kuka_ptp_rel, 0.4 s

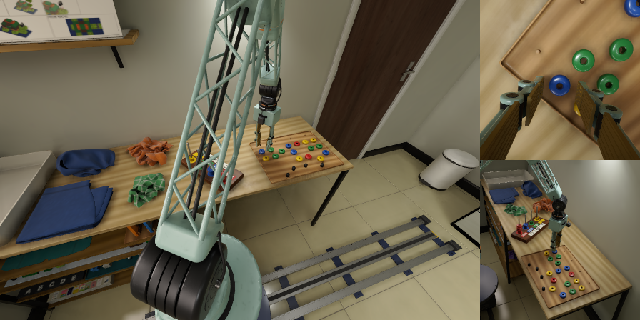R joints 127 42 105 0 33 18, -426 -604 68, 1 0 -100, -57 82 0, 54. Torso joints 54. Base. Head -108 44. Camera -45 132 727, -22 -69 -69, -95 31 0

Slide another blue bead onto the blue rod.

PTP_REL {A1 0.00, A2 0.69, A3 -0.01, A4 -0.03, A5 -0.67, A6 0.03}
